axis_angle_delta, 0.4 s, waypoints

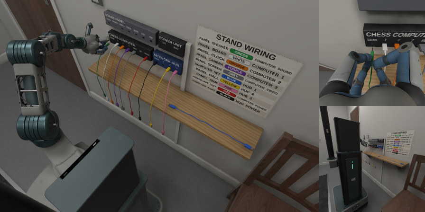R 453 -587 926, 2 -81 -59, -71 40 -57, 9, tips 0 -14 158, 21 0 125, 0 14 160, -14 0 160. Base. Camera -399 66 1693, 35 -50 -80, -82 -58 0

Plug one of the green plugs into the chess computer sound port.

position: 0.0 0.0 0.0; gripper: 0.0; index: 0.0 0.0 0.0; middle: 0.0 -0.8 -0.3; ring: 0.7 0.0 -0.3
base: 0.0 0.0 0.0
